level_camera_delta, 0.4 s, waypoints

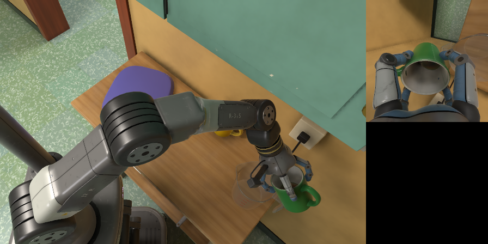R 273 672 208, 50 77 -41, 3 45 89, 70, tips 0 -41 123, 39 0 123, 0 42 123, -46 0 123. Camera 918, 2 87 49, 100 -2 0

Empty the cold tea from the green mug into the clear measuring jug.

R508500495500500499485t500536485i452500473m500450474r551500476
